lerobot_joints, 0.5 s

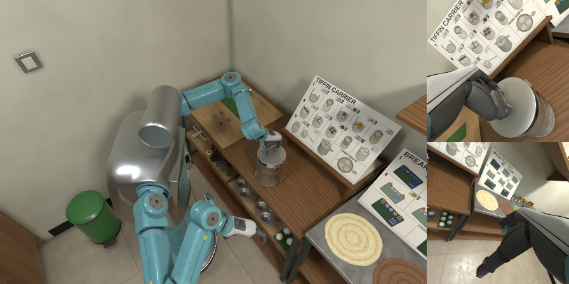R joints 63 74 -15 140 80 -102 53, 401 -313 1052, 0 0 -100, 100 0 0, 96, tips 15 -12 123, 21 106 124, 4 106 125. L joints 110 27 -95 107 62 -101 109, 544 129 956, 0 2 -100, -84 -54 -1, 24, tips 15 -19 124, 16 -72 125, 6 -45 63. Torso joints 227. Base. Camera 389 -669 1947, -9 65 -75, 100 4 -9
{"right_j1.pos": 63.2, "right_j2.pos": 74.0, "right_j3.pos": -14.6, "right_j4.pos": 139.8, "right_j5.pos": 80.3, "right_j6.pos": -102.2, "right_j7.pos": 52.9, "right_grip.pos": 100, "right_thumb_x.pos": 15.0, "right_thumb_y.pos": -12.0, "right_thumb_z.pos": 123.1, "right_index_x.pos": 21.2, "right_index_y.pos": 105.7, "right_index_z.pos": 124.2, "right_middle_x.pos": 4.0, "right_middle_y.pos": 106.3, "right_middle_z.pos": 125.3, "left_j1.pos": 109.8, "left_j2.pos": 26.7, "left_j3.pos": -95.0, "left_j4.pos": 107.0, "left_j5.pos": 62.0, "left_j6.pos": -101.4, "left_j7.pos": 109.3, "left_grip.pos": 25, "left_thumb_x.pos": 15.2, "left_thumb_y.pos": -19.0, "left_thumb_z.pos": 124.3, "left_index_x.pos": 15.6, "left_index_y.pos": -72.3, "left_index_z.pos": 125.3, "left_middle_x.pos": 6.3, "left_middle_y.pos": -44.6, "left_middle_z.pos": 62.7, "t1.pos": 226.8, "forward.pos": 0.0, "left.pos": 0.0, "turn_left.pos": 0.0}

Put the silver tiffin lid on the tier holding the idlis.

{"right_j1.pos": 63.2, "right_j2.pos": 74.1, "right_j3.pos": -14.6, "right_j4.pos": 139.8, "right_j5.pos": 80.3, "right_j6.pos": -102.2, "right_j7.pos": 52.9, "right_grip.pos": 100, "right_thumb_x.pos": 15.0, "right_thumb_y.pos": -12.0, "right_thumb_z.pos": 123.1, "right_index_x.pos": 21.2, "right_index_y.pos": 105.6, "right_index_z.pos": 124.3, "right_middle_x.pos": 4.0, "right_middle_y.pos": 106.3, "right_middle_z.pos": 125.3, "left_j1.pos": 107.6, "left_j2.pos": 26.6, "left_j3.pos": -96.1, "left_j4.pos": 107.3, "left_j5.pos": 59.7, "left_j6.pos": -100.3, "left_j7.pos": 110.5, "left_grip.pos": 9, "left_thumb_x.pos": 16.9, "left_thumb_y.pos": -35.4, "left_thumb_z.pos": 121.0, "left_index_x.pos": 16.8, "left_index_y.pos": -57.2, "left_index_z.pos": 122.2, "left_middle_x.pos": 6.3, "left_middle_y.pos": -44.6, "left_middle_z.pos": 62.7, "t1.pos": 226.8, "forward.pos": 0.1, "left.pos": 0.2, "turn_left.pos": 0.0}
